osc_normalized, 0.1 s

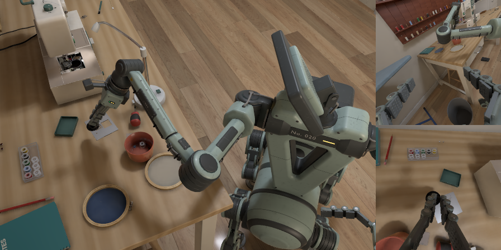R 298 -654 87, 24 -51 -82, -90 -43 0, 11. L 460 47 163, 12 -95 -30, -97 -6 -22, 116. Camera 848 -110 913, -59 -24 -77, -37 93 -1

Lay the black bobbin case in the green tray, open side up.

[-0.004, -0.136, -0.019, -0.003, -0.001, -0.108, 0.86, 0.000, 0.000, 0.000, 0.000, 0.000, 0.000, -1.00]
